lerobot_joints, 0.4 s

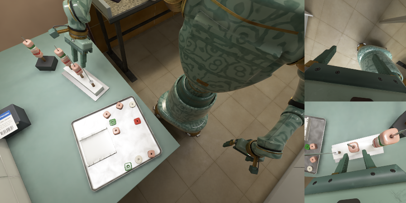R joints 58 106 -66 119 92 -52 -138, 415 -515 882, 43 -4 -90, -10 -100 0, 42. L joints -9 34 -4 125 71 -120 62, 305 322 674, 0 0 -100, 0 -100 0, 110. Torso joints 246. Base. Camera 606 -28 1413, -37 -19 -91, -54 84 5
{"right_j1.pos": 58.2, "right_j2.pos": 106.1, "right_j3.pos": -66.2, "right_j4.pos": 119.1, "right_j5.pos": 91.8, "right_j6.pos": -52.2, "right_j7.pos": -138.2, "right_grip.pos": 38, "left_j1.pos": -8.5, "left_j2.pos": 33.8, "left_j3.pos": -3.7, "left_j4.pos": 124.5, "left_j5.pos": 71.2, "left_j6.pos": -120.3, "left_j7.pos": 62.4, "left_grip.pos": 100, "t1.pos": 246.4, "forward.pos": 0.0, "left.pos": 0.0, "turn_left.pos": 0.0}

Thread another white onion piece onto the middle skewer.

{"right_j1.pos": 57.2, "right_j2.pos": 103.5, "right_j3.pos": -67.2, "right_j4.pos": 135.2, "right_j5.pos": 74.9, "right_j6.pos": -62.8, "right_j7.pos": -102.1, "right_grip.pos": 38, "left_j1.pos": -8.4, "left_j2.pos": 33.7, "left_j3.pos": -3.9, "left_j4.pos": 124.1, "left_j5.pos": 70.9, "left_j6.pos": -120.1, "left_j7.pos": 62.1, "left_grip.pos": 100, "t1.pos": 248.0, "forward.pos": 0.0, "left.pos": 0.0, "turn_left.pos": 0.0}
